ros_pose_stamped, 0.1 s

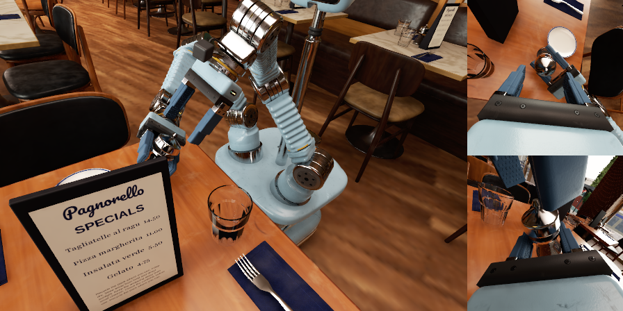R 590 154 95, 52 85 1, 68 -42 60, 51. L 527 151 162, 64 -8 -77, 7 -99 15, 76. Camera 726 535 454, -50 -57 -65, -79 60 8
right_pose: {position: {x: 0.5899, y: 0.1538, z: 0.0951}, orientation: {x: -0.472, y: -0.520, z: -0.699, w: 0.133}}
right_gripper: {position: 0.0506}
left_pose: {position: {x: 0.5267, y: 0.1506, z: 0.1624}, orientation: {x: 0.938, y: 0.058, z: 0.337, w: 0.061}}
left_gripper: {position: 0.0757}

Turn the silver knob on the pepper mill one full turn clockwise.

right_pose: {position: {x: 0.5887, y: 0.1543, z: 0.0956}, orientation: {x: -0.472, y: -0.520, z: -0.700, w: 0.133}}
right_gripper: {position: 0.0407}
left_pose: {position: {x: 0.5255, y: 0.1510, z: 0.1639}, orientation: {x: 0.938, y: 0.057, z: 0.337, w: 0.061}}
